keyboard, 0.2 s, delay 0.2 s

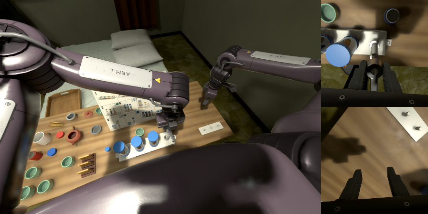R 277 551 407, 0 100 0, -39 0 -92, 44. L 38 501 207, 0 100 0, 97 0 25, 27. Base. Camera 1481, 0 84 54, 100 0 0

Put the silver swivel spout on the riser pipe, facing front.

L> d1 f18 x5
